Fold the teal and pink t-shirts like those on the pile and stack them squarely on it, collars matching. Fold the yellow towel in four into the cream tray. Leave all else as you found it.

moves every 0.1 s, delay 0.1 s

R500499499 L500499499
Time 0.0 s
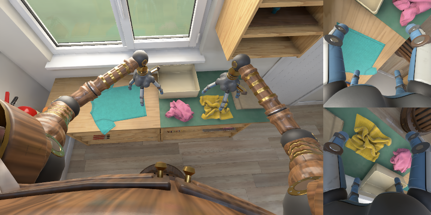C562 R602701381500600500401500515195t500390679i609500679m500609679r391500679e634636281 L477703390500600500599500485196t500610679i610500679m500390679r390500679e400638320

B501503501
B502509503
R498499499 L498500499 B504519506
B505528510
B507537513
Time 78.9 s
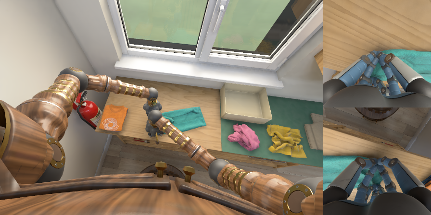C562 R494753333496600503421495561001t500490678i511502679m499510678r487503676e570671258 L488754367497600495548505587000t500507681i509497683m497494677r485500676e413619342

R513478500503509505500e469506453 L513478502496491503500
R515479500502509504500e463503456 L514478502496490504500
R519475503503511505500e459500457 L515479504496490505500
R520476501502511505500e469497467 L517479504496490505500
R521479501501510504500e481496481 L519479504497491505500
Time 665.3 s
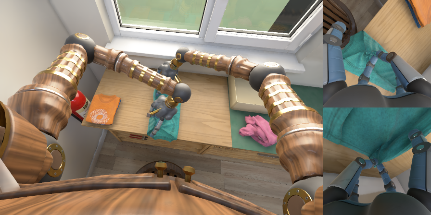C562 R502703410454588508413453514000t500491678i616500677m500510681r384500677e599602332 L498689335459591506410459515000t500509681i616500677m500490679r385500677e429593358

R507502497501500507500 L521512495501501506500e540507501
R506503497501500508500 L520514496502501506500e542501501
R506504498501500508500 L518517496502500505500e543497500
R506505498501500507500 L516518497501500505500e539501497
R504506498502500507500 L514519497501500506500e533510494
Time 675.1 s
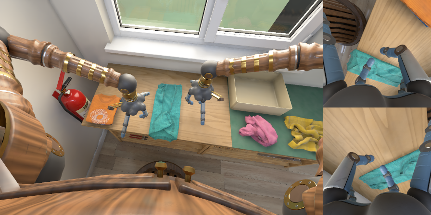C562 R557690359500600500401500490030t500475679i646500658m500525679r354500658e637565320 L468689338499600499409500541036t500528680i645500659m500472680r355500659e377569340

Lt500562498i471500516m500435497r529500516
Lt500544493i480500510m500452492r521500510
Lt500525493
hold
Lt500505498
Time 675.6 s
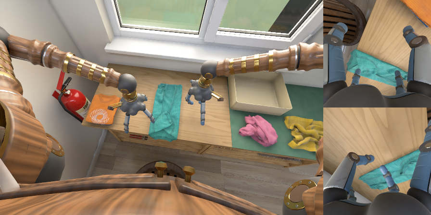C562 R557690359500600500401500490030t500475679i646500658m500525679r354500658e637565320 L468689338499600499409500541196t500609680i611500679m500392680r390500679e377569340

Lt500501499i499500500
Rt500495502i498500502m500505502r502500502 Lt500499500
Rt500473507i489500508m500527507r511500508
Rt500447508i476500516m500557507r524500516
Rt500436500i470500517m500569499r530500517
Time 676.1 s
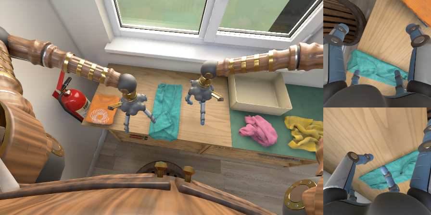C562 R557690359500600500401500490065t500457685i638500664m500542684r362500664e637565320 L468689338499600499409500541196t500610679i610500679m500390679r390500679e377569340

Rt500450494i476500512m500557492r524500512
Rt500469492
Rt500484495
hold
hold
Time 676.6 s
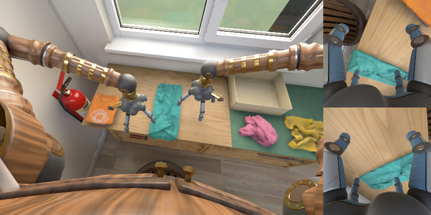C562 R557690359500600500401500490195t500391679i611500679m500609679r390500678e637565320 L468689338499600499409500541196t500610679i610500679m500390679r390500679e377569340

Rt500499500m500501500
R500499499t500501500 L501498499
R500494499e499496501 L501493499e502492502
R500485499e499488501 L500485499e502483502
R500478499e500481500 L500479499e501479501
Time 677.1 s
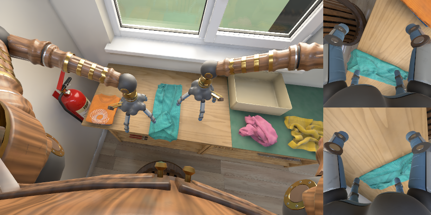C562 R557690359500600500401500490195t500390679i610500679m500610679r390500679e638564320 L468688338499600499409500541196t500610679i610500679m500390679r390500679e377567340

R500474498e500478500 L500474498e500477500
R500473499e500477500 L500473498e500475500
R500475499e499478500 L500475498e501476501
R501478499e499480501 L501478499e501478501
R501481499e498482501 L501482499e502481501
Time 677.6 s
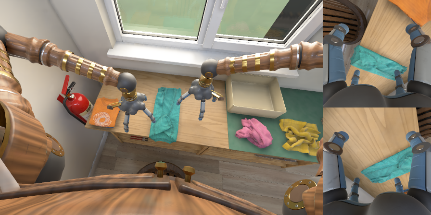C562 R557688359500600500401500490195t500390679i610500679m500610679r390500679e638563320 L468687338499600499409500541196t500610679i610500679m500390679r390500679e377566340

R500488499e498487502 L500488499e502487501
R500495499 Le501494501
hold
hold
L501498499
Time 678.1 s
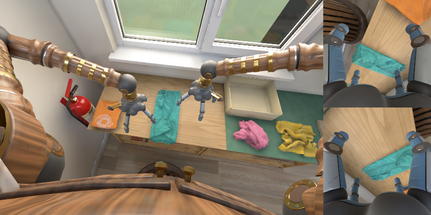C562 R557690359500600500401500490195t500390679i610500679m500610679r390500679e637565320 L468689338499600499409500541196t500610679i610500679m500390679r390500679e377569340

hold
R500499498t500504500i496500500m500496500r505500500 Lt500496500i496500500m500504500r504500500
R500499497t500510500i490500500m500490500r510500500 L500499498t500490500i491500500m500509500r510500500
R500499496t500512500i488500500m500488500r512500500 L500499498501501500500t500489500i489500500m500511500r512500500
R500499495t500509500i488500500m500488500r512500500 L500499498t500491499i489500499m500510499r511500499
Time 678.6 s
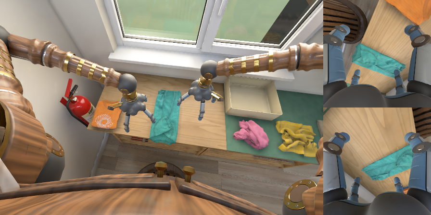C562 R557690359500600500401500490189t500396679i605500679m500605679r396500679e638565320 L468689338499600499409500541190t500605679i605500679m500395680r396500679e377569340

R499499493500499500500t500506500i488500500m500488500r512500500 L500499497500501500500t500494500i489500500m500510500r511500500
R499500492t500505500i488500500m500488500r512500500 L500499496t500494500i489500500m500510500r512500500
R499500492500499500500t500505500i488500500m500488500r512500500 L500500496500501499500t500494500i488500500m500511500r512500500
R499500491500498501500t500507500i488500500m500488500r512500500 L500500496500502499500t500493500i489500500m500511500r512500500
R498499490t500508500i488500500m500488500r512500500 L500500496t500493500i488500500m500511500r512500500
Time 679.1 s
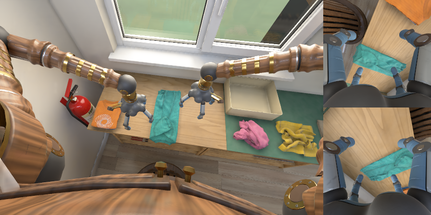C562 R556690355500600500401500488154t500409679i583500679m500583679r417500679e639566319 L468689337500600500410500543156t500590679i584500679m500414679r417500679e377569339

R498500490501498500500t500509500i488500500m500488500r512500500 L501500496500502500500t500492500i488500500m500511500r512500500
R497500490501498500500t500509500i488500500m500488500r512500500 L501500496500502500500t500491500i488500500m500511500r512500500
R497500489500498500500t500509500i488500500m500488500r512500500 L501500496500502500500t500491500i488500500m500511500r512500500
R497500489500497501500t500510500i488500500m500488500r512500500 L501500495500502500500t500491500i488500500m500512500r512500500
R497501489500497501500t500509500i488500500m500488500r512500500e499499501 L501501495500503499500t500491500i488500500m500512500r512500500
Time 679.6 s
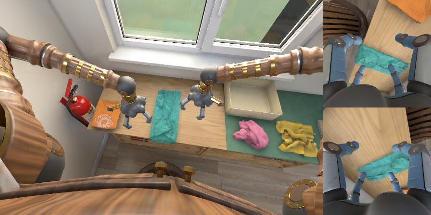C562 R555690350499600501401499484121t500424679i565500679m500565679r436500679e640566318 L469689335500600500412501547126t500577679i566500679m500431679r435500679e377569340

R497501488500498500500t500511500i488500500m500488500r512500500 L501501495501503499500t500490500i488500500m500512500r512500500
R496501488500497500500t500512500i488500500m500488500r512500500 L501501495501503500500t500488500i488500500m500513500r512500500
R495502488500497501500t500512500i488500500m500488500r512500500 L502502495500503500500t500488500i488500500m500513500r512500500
R496503488500497501500t500512500i488500500m500488500r512500500 L503503495500503499500t500488500i488500500m500513500r512500500
R496503488500497500500t500512500i487500500m500487500r512500500 L503503495500503499500t500487500i487500500m500513500r512500500
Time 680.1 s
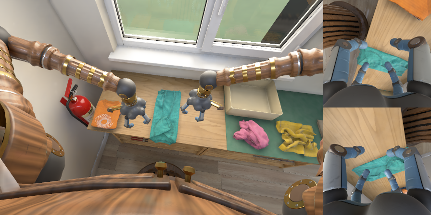C562 R553691344498600501402498479084t500442679i546500679m500546679r454500679e639567318 L470690333501600500414501552089t500559679i548500679m500451679r454500679e377570340

R495503487500497500500t500513500i487500500m500487500r513500500 L503503494500503500500t500487500i487500500m500513500r512500500
R494503487501496501500t500513500i487500500m500487500r513500500 L503504494500503500500t500487500i487500500m500513500r513500500
R494504488501496501500t500513500i494500500m500494500r506500500 L504504494500504499500t500487500i489500500m500513500r507500500
R494505488500497500500t500513499i494500499m500494499r506500499 L504505494500504499500t500487499i494500499m500507499r506500499
R493506487500497500500t500510499i498500499m500498499r502500499 L504505494500503499500t500487499i496500499m500505499r504500499
